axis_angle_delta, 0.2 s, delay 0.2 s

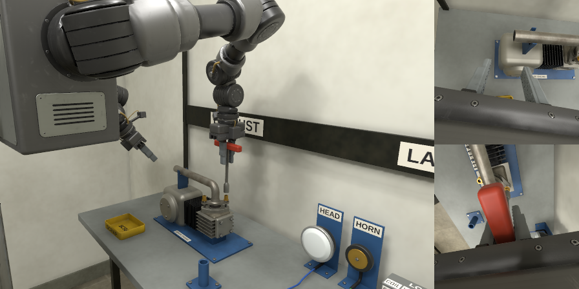R 549 -89 292, 0 1 -100, 99 -14 0, 20. L 465 212 263, 61 -19 -77, -29 -96 0, 50. Camera -176 -733 561, 71 67 -22, 69 -72 1

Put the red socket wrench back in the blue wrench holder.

right position: -3.3 -2.8 1.0; rotation: 0.00 -0.01 -1.00 13.7; gripper: 0.0
left position: 0.0 0.0 0.0
